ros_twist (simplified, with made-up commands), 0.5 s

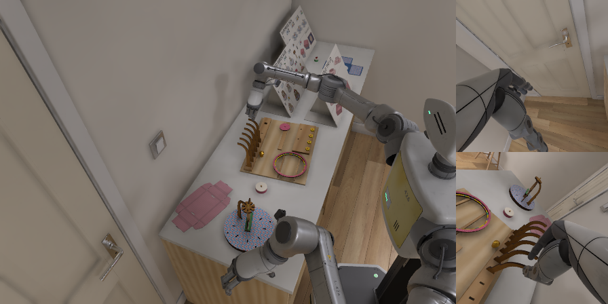R 585 -659 201, 16 -4 -99, 25 97 0, 5, tips 16 35 134, 17 66 135, 7 47 80, -11 43 71. L 569 248 415, 0 0 -100, -96 -29 0, 104, tips 9 10 133, 25 -112 135, 6 -113 135, -11 -113 131. Base. Camera 531 625 1310, 11 -68 -73, -99 -8 -7

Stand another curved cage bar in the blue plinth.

right_twist: {linear: {x: -0.002, y: 0.001, z: 0.001}, angular: {x: 0.00, y: -0.01, z: 0.00}}
right_gripper: {position: 0.005}
right_thumb: {thumb_x: 0.000, thumb_y: 0.000, thumb_z: 0.000}
right_index: {index_x: 0.000, index_y: 0.000, index_z: 0.000}
right_middle: {middle_x: 0.000, middle_y: 0.000, middle_z: 0.000}
right_ring: {ring_x: 0.000, ring_y: 0.000, ring_z: 0.000}
left_twist: {linear: {x: 0.000, y: 0.000, z: 0.000}, angular: {x: 0.00, y: 0.00, z: 0.00}}
left_gripper: {position: 0.104}
left_thumb: {thumb_x: 0.000, thumb_y: 0.000, thumb_z: 0.000}
left_index: {index_x: 0.000, index_y: 0.000, index_z: 0.000}
left_middle: {middle_x: 0.000, middle_y: 0.000, middle_z: 0.000}
left_ring: {ring_x: 0.000, ring_y: 0.000, ring_z: 0.000}
cmd_vel: {linear: {x: 0.000, y: 0.000}, angular: {z: 0.000}}
